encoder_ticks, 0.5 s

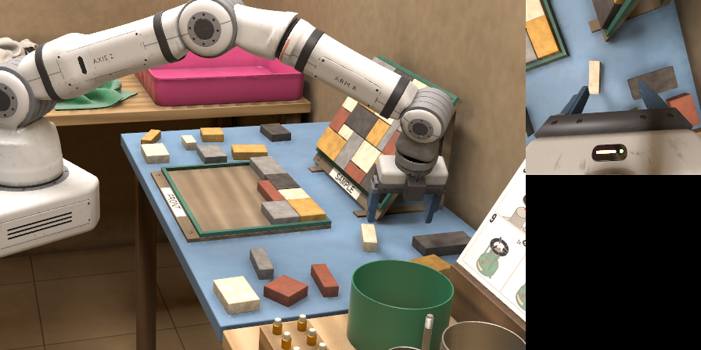R joints 59 61 52 21 76 62, 482 -556 69, 22 29 -93, 79 -61 0, 91. Torso joints 423. Camera -619 -1353 661, 64 67 -37, 73 -68 5
2720,2741,2637,2282,2918,2757,91,423

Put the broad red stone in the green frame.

2745,2779,2567,2339,2870,2970,91,423
